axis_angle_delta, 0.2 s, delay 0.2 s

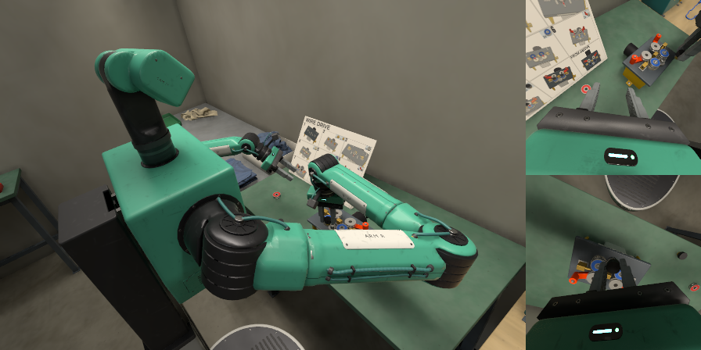R 461 -43 161, 0 0 -100, -54 84 0, 24. L 515 214 198, 46 -59 -66, -79 -61 0, 50. Base. Camera -4 -575 851, 37 74 -56, 82 -54 -18

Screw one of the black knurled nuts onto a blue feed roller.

right position: 2.9 3.1 0.9; rotation: -0.01 0.01 1.00 18.0; gripper: 1.6
left position: 0.0 0.0 0.0
base: 0.0 0.0 0.0
